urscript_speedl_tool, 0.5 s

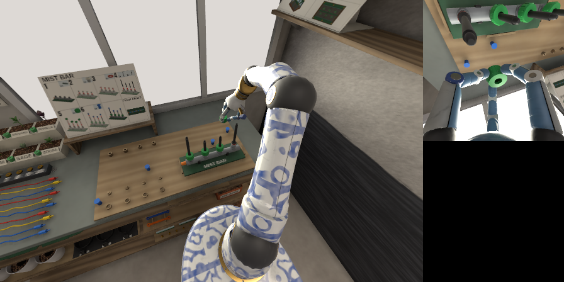R 70 549 635, -36 93 10, -90 -38 22, 31, tips 0 -17 144, 24 9 146, -25 12 146. Base. Camera 1514, 0 75 66, 100 0 0

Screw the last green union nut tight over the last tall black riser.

speedl(in_tool([0.086, -0.052, -0.162, -0.06, 0.56, -1.30]), a=5)
rq_move(226)
set_thumb([0.000, 0.000, 0.000])
set_index([0.000, 0.002, 0.000])
set_middle([0.000, 0.000, 0.000])
set_base([0.000, 0.000, 0.000])
